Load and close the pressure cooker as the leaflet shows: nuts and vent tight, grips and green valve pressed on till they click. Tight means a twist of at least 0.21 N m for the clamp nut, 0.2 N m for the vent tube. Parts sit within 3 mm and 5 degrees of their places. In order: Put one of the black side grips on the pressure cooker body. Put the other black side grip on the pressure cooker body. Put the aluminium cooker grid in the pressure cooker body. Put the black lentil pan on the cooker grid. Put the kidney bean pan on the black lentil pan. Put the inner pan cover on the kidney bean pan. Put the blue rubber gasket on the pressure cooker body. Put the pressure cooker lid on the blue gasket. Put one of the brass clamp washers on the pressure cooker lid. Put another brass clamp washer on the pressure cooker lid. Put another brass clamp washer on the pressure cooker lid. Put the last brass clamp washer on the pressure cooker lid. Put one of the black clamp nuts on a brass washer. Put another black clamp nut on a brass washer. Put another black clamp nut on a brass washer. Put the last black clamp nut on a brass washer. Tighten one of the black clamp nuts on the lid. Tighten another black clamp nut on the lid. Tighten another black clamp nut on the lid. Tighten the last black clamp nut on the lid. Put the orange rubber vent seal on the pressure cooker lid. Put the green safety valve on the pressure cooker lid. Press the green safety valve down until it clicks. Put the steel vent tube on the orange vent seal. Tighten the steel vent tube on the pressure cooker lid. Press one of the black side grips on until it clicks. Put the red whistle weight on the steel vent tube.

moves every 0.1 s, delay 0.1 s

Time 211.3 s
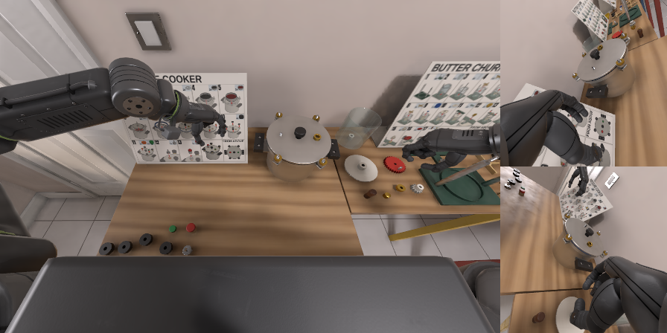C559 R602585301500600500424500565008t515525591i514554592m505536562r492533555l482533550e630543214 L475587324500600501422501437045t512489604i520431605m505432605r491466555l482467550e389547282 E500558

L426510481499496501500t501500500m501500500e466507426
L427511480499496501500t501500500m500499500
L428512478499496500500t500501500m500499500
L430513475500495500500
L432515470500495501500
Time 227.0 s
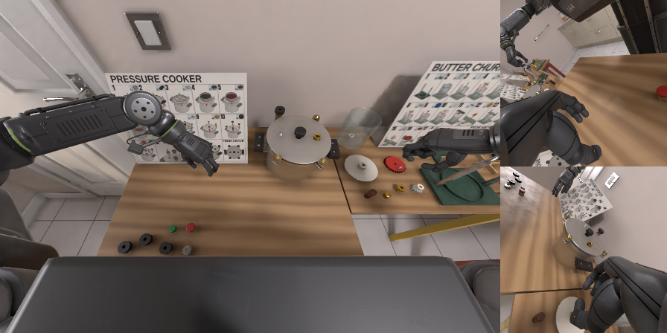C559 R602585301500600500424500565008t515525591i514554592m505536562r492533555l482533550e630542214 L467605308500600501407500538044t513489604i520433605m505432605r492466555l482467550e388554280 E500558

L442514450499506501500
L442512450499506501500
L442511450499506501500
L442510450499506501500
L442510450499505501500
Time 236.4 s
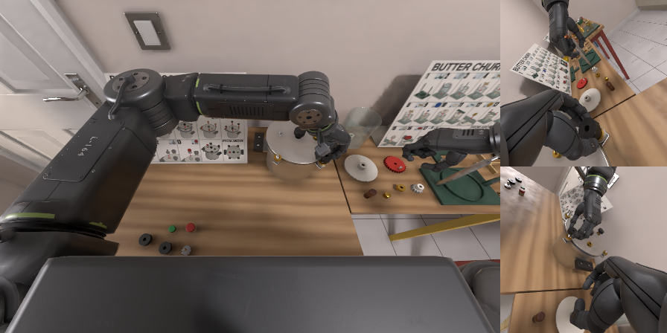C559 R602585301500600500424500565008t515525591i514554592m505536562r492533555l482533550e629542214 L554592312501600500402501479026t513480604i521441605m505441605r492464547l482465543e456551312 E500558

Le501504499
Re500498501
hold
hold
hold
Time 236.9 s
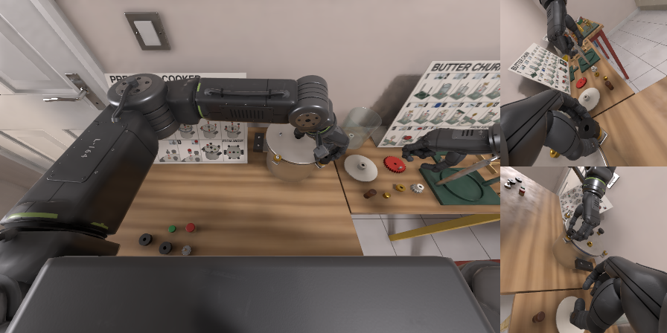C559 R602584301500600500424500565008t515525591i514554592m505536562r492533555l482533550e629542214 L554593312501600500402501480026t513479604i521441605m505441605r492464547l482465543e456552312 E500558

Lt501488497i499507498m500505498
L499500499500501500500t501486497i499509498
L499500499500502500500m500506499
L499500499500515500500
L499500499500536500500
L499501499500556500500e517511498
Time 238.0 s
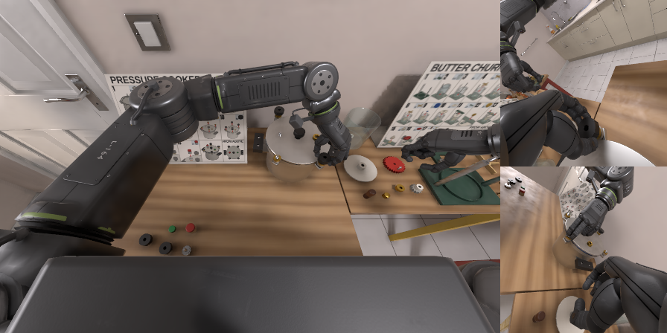C559 R602585301500600500424500565008t515525591i514554592m505536562r492533555l482533550e629543214 L554594313499600501423499564025t513478604i521440605m505441605r492464547l482465543e467553310 E500558

hold
hold
L498500499
hold
hold
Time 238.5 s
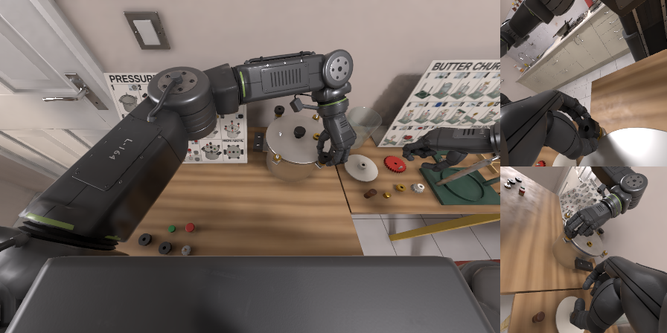C559 R601584301500600500424500565008t515525591i514554592m505536562r492533555l482533550e629542214 L554593312501600500450501587025t513479604i521441605m505442605r492464547l482465543e476548308 E500558

Lt501490497i499507498m500504498
Lt500497499i500502499m500502499
Lt500501500i500499500m500499500
Lt500501500i500499500m500499500
Lt500502500i500498500m500498500
Lt500502500i500498500m500498500
Lt500506500i500495500m500494500r500501501l500501501
Lt500507500i499495500m500494500r500503503l500500502
Lr500501505l500501503
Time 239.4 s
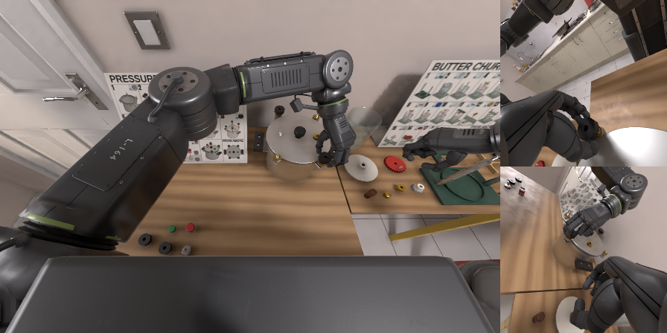C559 R602584301500600500424500565008t515525591i514554592m505536562r492533555l482533550e629542214 L554593312501600500450501587036t513484604i521435605m505436605r492465547l482465543e476548308 E500558

Lr500501504l501502505
L499498498
L499491498r500499503l500500502e502492499
Re501501501 L497484498t500501500i500499500m500499500r500499503l500500502e501485499
L493483497
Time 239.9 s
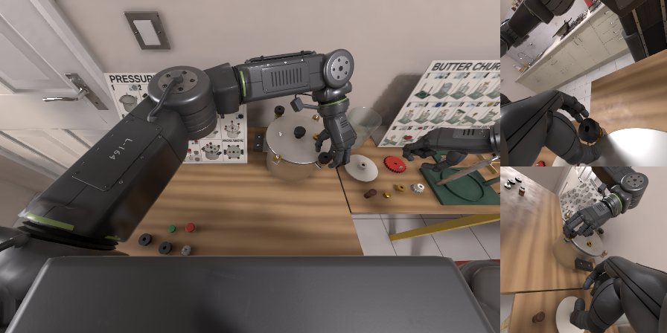C559 R602585301500600500424500565008t515525591i514554592m505536562r492533555l482533550e629542214 L554592312501600500450501587043t513488604i520433605m505433605r492466553l482467548e476548308 E500558

L487487493
L475495488500499500500r500501501
L463503482500498500500
L450510478500496500500e442499511
L441515475500495500500e432501508
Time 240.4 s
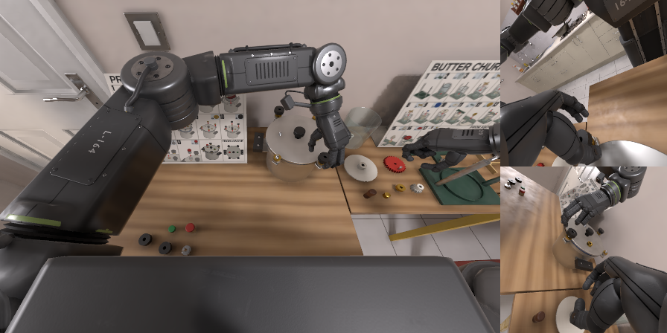C559 R602585301500600500424500565008t515525591i514554592m505536562r492533555l482533550e629543214 L547589309501600500449500586045t512489604i520432605m505432605r492466555l482467550e468544310 E500558

L435517475499494500500e428499503
L432518475499493501500
L432518475499492501500
L432518476499491501500
L432518476499491500500e430506482
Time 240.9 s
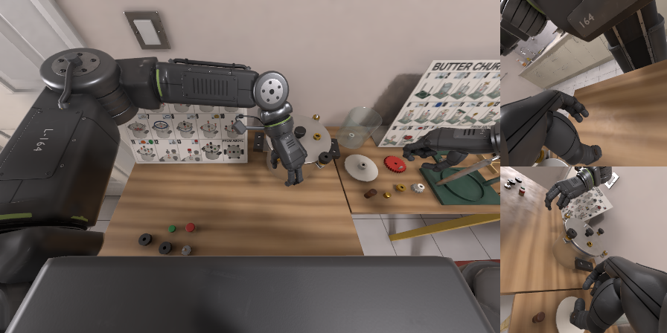C559 R602584301500600500424500565008t515525591i514554592m505536562r492533555l482533550e629543214 L522596300501600501441499581045t512489604i520432605m505432605r492467555l482467550e440543311 E500558

L431518476499491500500e431505476
L431518476499490500500e430504469
L431518476499490501500e432505463
L432518477499490501500e432506456
L432518477499490501500
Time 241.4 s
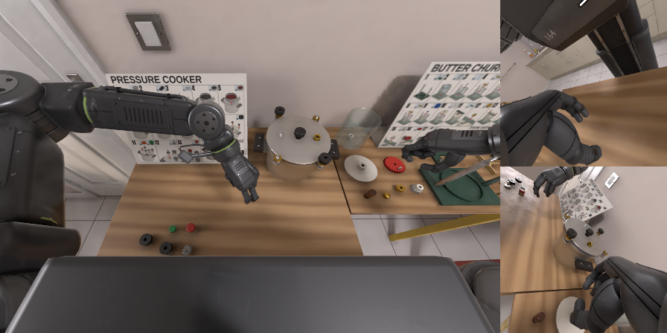C559 R602585301500600500424500565008t515525591i514554592m505536562r492533555l482533550e629543214 L495604291501600501431500572045t512489604i520432605m505432605r492467555l482467550e411546302 E500558

L432518477499490501500
L432517477499490501500
L431516477499490501500
L431515476499490501500
L432515475499491500500
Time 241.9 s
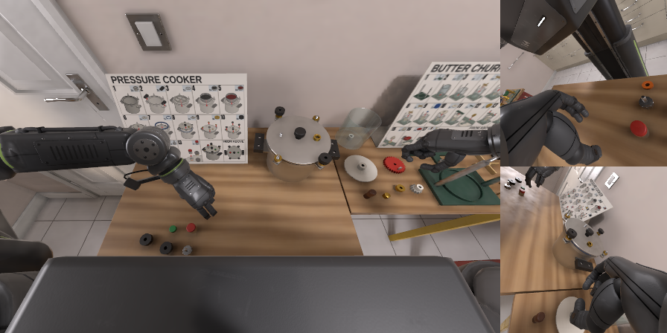C559 R602585301500600500424500565008t515525591i514554592m505536562r492533555l482533550e630543214 L468611283501600500422501562045t512489604i520432605m505432605r492467555l482467550e386550278 E500558

L432515474500492501500
L432515473499493501500
L433514473499493501500e491506408
L438516473499494501500
L446518474
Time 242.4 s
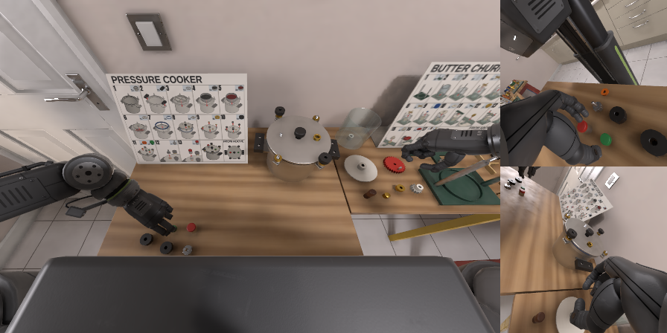C559 R602585301500600500424500565008t515525591i514554592m505536562r492533555l482533550e630543215 L442616274501600500415501553045t512489604i520432605m505432605r492467555l482467550e374553241 E500558

L459519478e503496456
L472519484e503495476
L484513491
hold
L497503499500500501500
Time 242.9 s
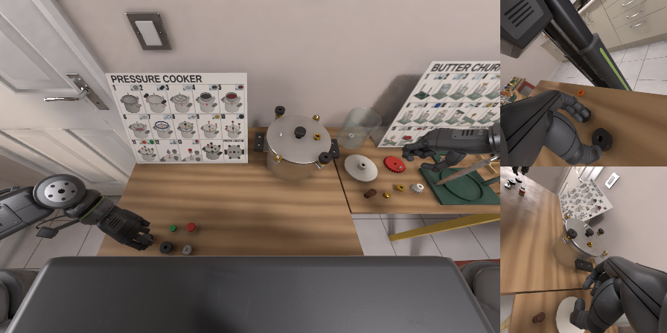C559 R602585301500600500424500565008t515525591i514554592m505536562r492533555l482533550e630543215 L428623267501600500414501551045t512489604i520432605m505432605r492467555l482467550e375552223 E500558

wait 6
L500500500
hold
hold
hold
L500506501
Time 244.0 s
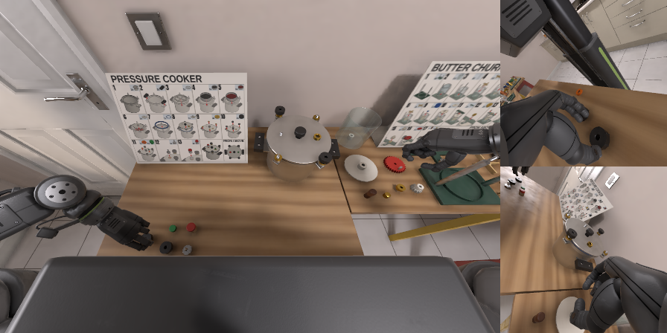C559 R602585301500600500424500565008t515525591i514554592m505536562r492533555l482533550e630543215 L428623267500600500414500551045t512489604i520432605m505432605r492467555l482467550e375552223 E500558

L500513502
L500519502
L500520501
L500517500
L499512499
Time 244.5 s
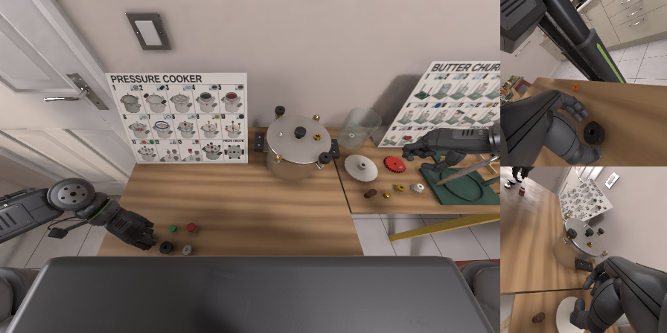C559 R602585301500600500424500565008t515525591i514554592m505536562r492533555l482533550e630543215 L428629268500600500414501551045t512489604i520432605m505432605r492467555l482467550e374552227 E500558

L500507499
hold
hold
Lt500497500i500503500m500503500
Lt500492500i500508500m500508500
Lt500488500i500512500m500512500
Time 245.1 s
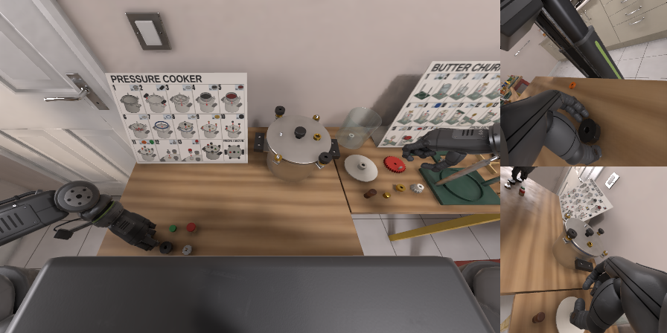C559 R602585301500600500424500565008t515525591i514554592m505536562r492533555l482533550e630543215 L428631268500600500414500551044t513489604i520433605m505433605r492467555l482467550e374553229 E500558

Lt500498500i500501500m500501500
Lt501494499i500502499m500502499r500500499l500500499
Lt501489497i499504498m500503498r500500497l500500498
Lt501485496i499508498m500507498l501500498
Lt501487497r500500497l501500498
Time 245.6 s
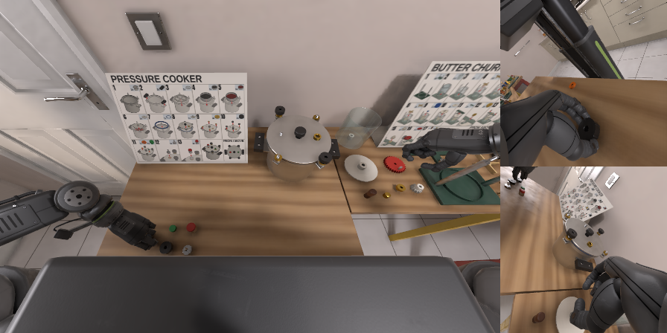C559 R602585301500600500424500565008t515525591i514554592m505536562r492533555l482533550e630543215 L428631268500600500414500551027t513480604i520440605m505440604r492467554l482467549e374553228 E500558

Ll501500498
Lt501491498i499506499m500505499r500500498l500500498
Lt501493499i499505500m500504500r500500498l500500498
Lr500500498l500500498
Lr500500498
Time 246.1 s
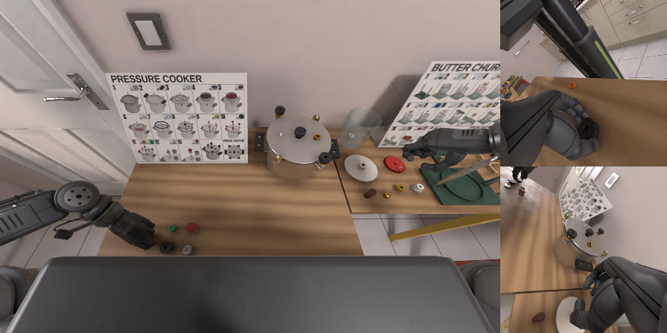C559 R602585301500600500424500565008t515525591i514554592m505536562r492533555l482533550e630543215 L428631268500600500414500551027t513479604i520440605m506441605r492467551l482467546e374553228 E500558

L500497500r500499498l500499498
L502491501
L510486505
L520483510500499500500
L534481516500496500500t500491498m500503498r499499499l500499499
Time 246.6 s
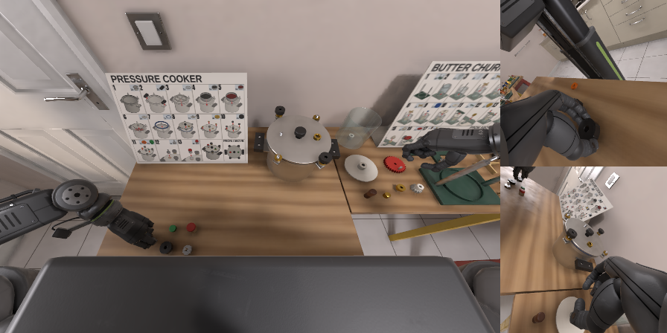C559 R602585301500600500424500565008t515525591i514554592m505536562r492533555l482533550e630543215 L429629269500600500414500551027t513480604i520441605m506441605r492466548l482466543e374553228 E500558

L545479523500492500500
L555476528500488500500
L559475530500485500500t501489498i500505499m500504499r500499499
L561474531500482499500t502488497i499506498m499505498
L562474530501480499500t502487497r500499500e511496560
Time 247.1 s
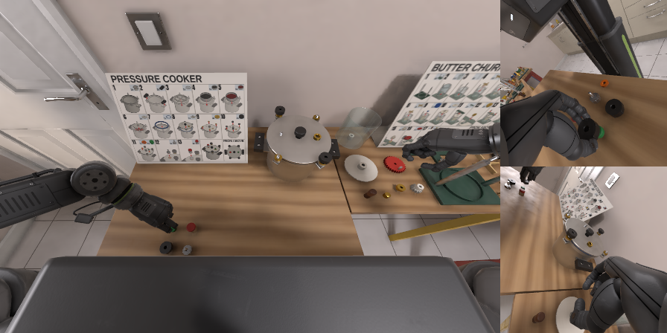C559 R602585301500600500424500565008t515525591i514554592m505536562r492533555l482533550e630543215 L446621277499600500409499541026t512480604i520441605m506441604r491465547l482465543e374553244 E500558

L562474531501478499500t502486496i499508498m500507498e516493562
L562474530501477499500e521488564
L562474530501476498500t501486497
L562473530501476498500
L562473530501476498500
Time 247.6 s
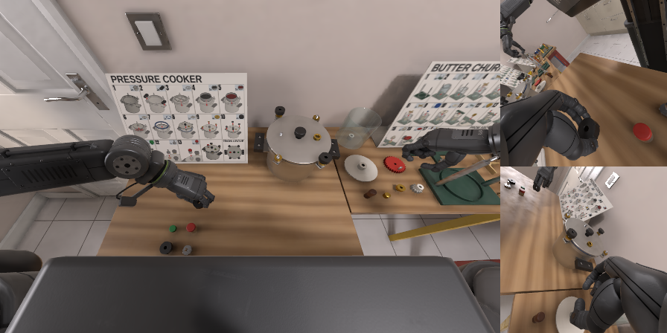C559 R602585301500600500424500565008t515525591i514554592m505536562r492533555l482533550e630543215 L470611290498600500401498513026t513479604i520441605m505441604r491464547l482465542e381551269 E500558

L562473530501477499500
L562474531501477499500
L563474531501478499500
L563473531501480498500e558484547
L562473530501481498500e560482541
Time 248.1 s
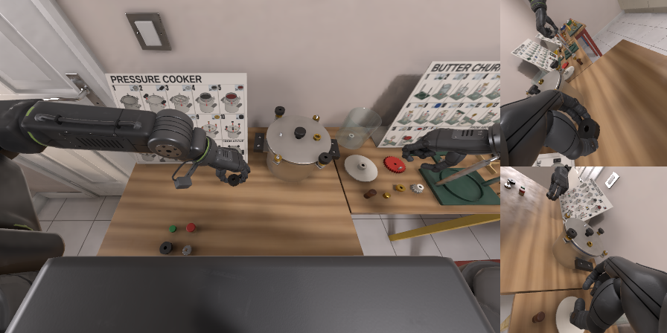C559 R602585301500600500424500565008t515525591i514554592m505536562r492533555l482533550e630543214 L495601302498600500402498482026t512479604i520441605m505441604r491464547l482465542e399545292 E500558

L559474529501484499500
L554476527501487499500
L545481523501492499500
L533488517
L520495511501498499500
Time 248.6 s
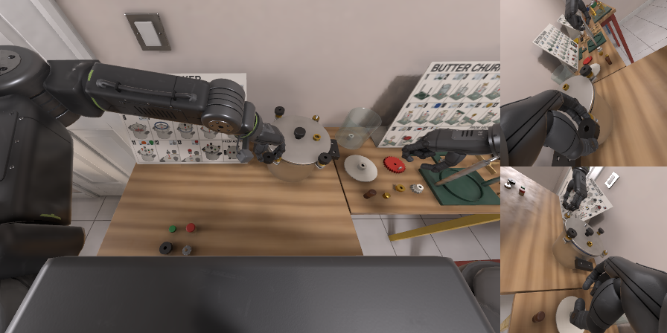C559 R602585301500600500424500565008t515525591i514554592m505536562r492533555l482533550e629543214 L518592313499600499407499462026t512479604i520441605m505441604r491464547l482465542e421539306 E500558

L510498505
Lt501488497i499507499m500505499
Lt501490497i499506499m500504499
Lt501490498
L499500499
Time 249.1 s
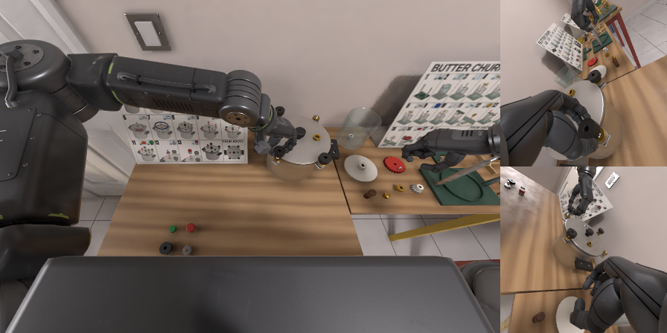C559 R602585301500600500424500565008t515525591i514554592m505536562r492533555l482533550e629543214 L523590316500600500408500460026t512479604i520441605m505441605r491464547l482465542e427539308 E500558

hold
hold
hold
L498499499
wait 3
L499502499
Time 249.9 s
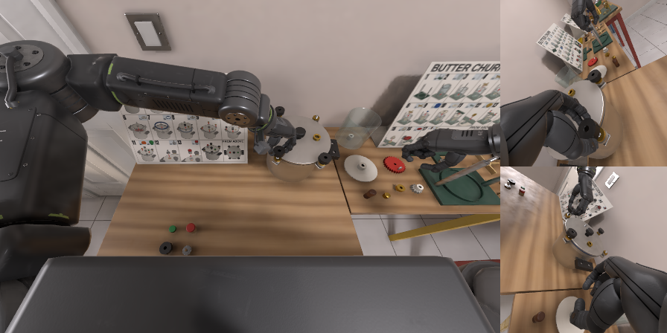C559 R602585301500600500424500565008t515525591i514554592m505536562r492533555l482533550e629543214 L523590316500600500408500460026t512479604i520441605m505441605r491464547l482465542e426539308 E500558

L499504498
L499506498
L499506498
L498506499
L498506499
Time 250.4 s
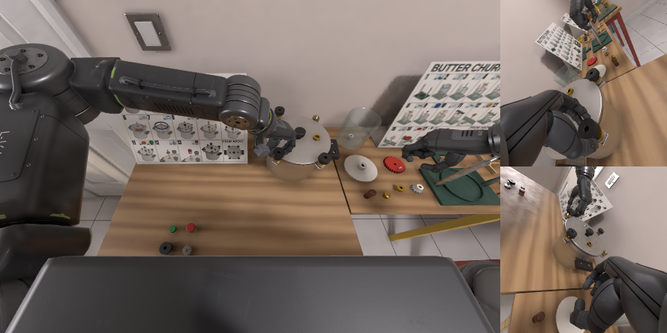C559 R602585301500600500424500565008t515525591i514554592m505536562r492533555l482533550e629543214 L523592316500600500408500460026t512479604i520441605m505441605r491464547l482465542e426540308 E500558

hold
L499502499
Lt502489497i499507499m500505499
Lt502487497m500506499
Lt502485496i499508498m500507498
Lt502486496
hold
L499501499500502500500
L499501499500511500500
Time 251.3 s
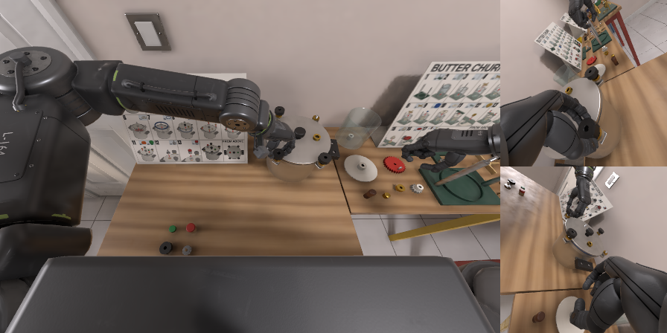C559 R602585301500600500424500565008t515525591i514554592m505536562r492533555l482533550e629543214 L523593316500600500408500461026t513479604i521441605m506442605r491464547l482465542e426541308 E500558

L499501499500527500500
L499501499500542500500
L499500499500551500500
L499500499500555499500
L499501499500556499500
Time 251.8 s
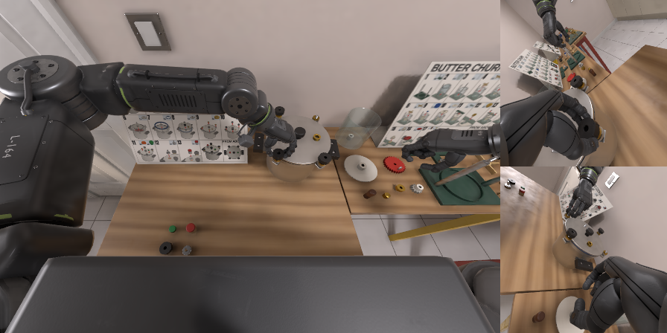C559 R602585301500600500424500565008t515525591i514554592m505536562r492533555l482533550e629543214 L523594316499600501400499503025t514479604i520441605m505441605r491464547l482465542e426544308 E500558

L499501499500557499500
L499501499500557499500e536509509
Re500500501 L499500499499548499500e534495507
L499500499499531499500
hold
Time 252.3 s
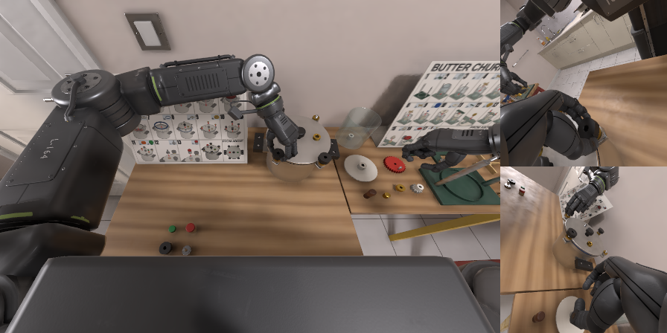C559 R602585301500600500424500565008t515525591i514554592m505536562r492533555l482533550e629542214 L523593316500600501428500569025t514479604i520441605m505441605r491464547l482465542e436550311 E500558

L498500499500506500500t500486496
hold
hold
hold
Lt500490498i499507499m500505499
Lt500497500i500502500m500502500
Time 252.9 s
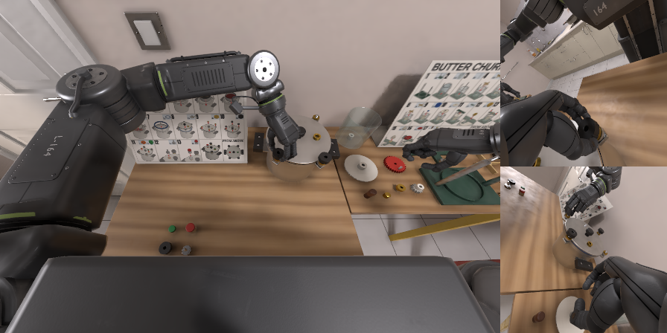C559 R602585301500600500424500565008t515525591i514554592m505536562r492533555l482533550e629542214 L523593316501600500434500575027t513480604i521440605m505441605r491464547l482465542e440549312 E500558

Lt500501500i500499500m500499500
Lt500501500i500499500m500499500
Lt500502500i500498500m500498500
Lt500502500i500498500m500498500
Lt500506500i500494500m500494500r500501501l500501501
Lt500506500m500493500r500502503
Lt500505500i499497500m500496500r500501505l500501503
Lt500503500r500501504
L499498499l501501505
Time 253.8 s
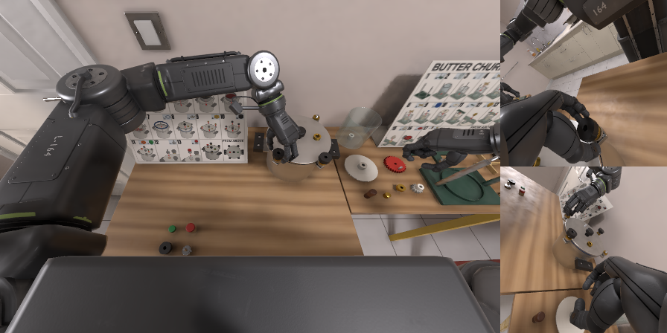C559 R602585301500600500424500565008t515525591i514554592m505536562r492533555l482533550e629542214 L523593316500600500434500575041t513487604i520433605m505432605r492466550l481466544e440549311 E500558

L498490499r500500502e501490500
Re501502502 L497481499r500500502l500500502e498479498
L492476501l500500502
L487476503500498500500r500500502
L479482506500493500500
